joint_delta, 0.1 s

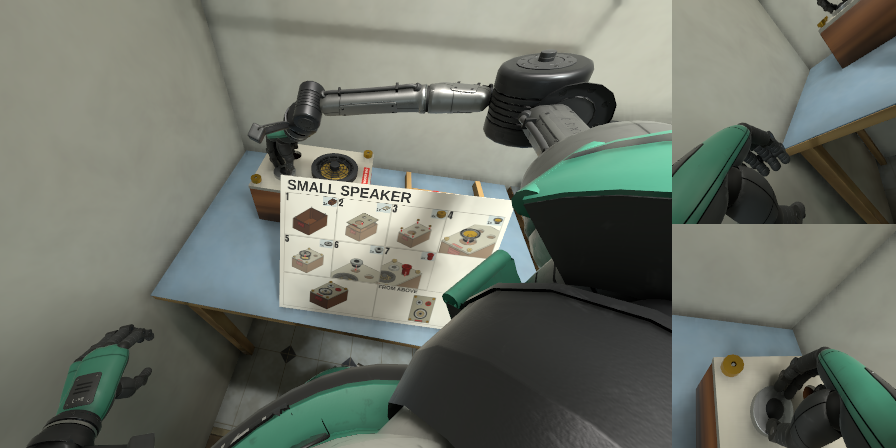R joints 90 57 -100 96 59 -48 48, 583 -251 158, 2 0 -100, 100 9 2, 30, tips 15 25 125, 24 70 126, 6 69 126, -10 40 66, -21 39 60. L joints -31 35 -8 128 14 -23 10, 368 168 40, 39 -15 -91, -84 35 -42, 46, tips 15 -17 124, 21 -77 125, 4 -77 125, -13 -77 121, -27 -79 109. Torso joints 300. Base. Head -35 48. Camera 91 -54 572, 50 -38 -78, -57 -82 3

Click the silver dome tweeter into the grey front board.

R482490491483490516505501t502500500i500502500m500502501l500500500 L509500496497502494500501t500500500i500499501m501500500r500500500l500500500 T499 B500500500
